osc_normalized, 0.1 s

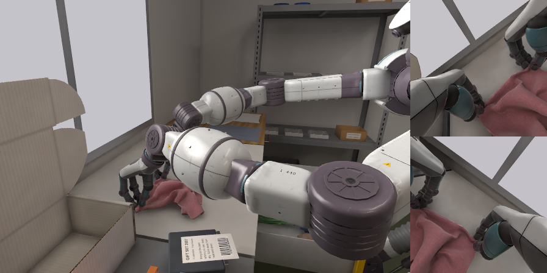R 936 62 821, -8 0 -100, 100 6 -8, 0, tips 24 51 151, 31 72 154, 6 68 153. L 932 255 824, -1 0 -100, -99 11 1, 0, tips 22 -50 153, 30 -62 154, 6 -65 155. Base. Camera 571 898 1273, 22 -92 -31, -97 -23 1

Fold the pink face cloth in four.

[-0.003, -0.001, 0.008, 0.000, 0.000, 0.000, 1.00, 0.000, 0.000, 0.000, 0.000, 0.000, 0.000, 0.000, 0.000, 0.000, -0.001, -0.002, 0.008, 0.000, 0.000, 0.000, 1.00, 0.000, 0.000, 0.000, 0.000, 0.000, 0.000, 0.000, 0.000, 0.000, 0.000, 0.000, 0.000]
